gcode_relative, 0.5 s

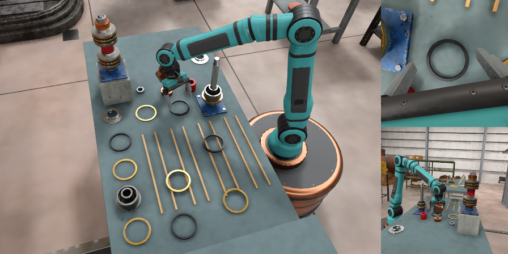R 601 -198 61, -15 36 -92, 92 38 0, 110. Camera 890 746 1111, -22 -58 -79, -95 30 4

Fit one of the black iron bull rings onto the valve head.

G91 G1 X1.4 Y-0.4 Z-16.2
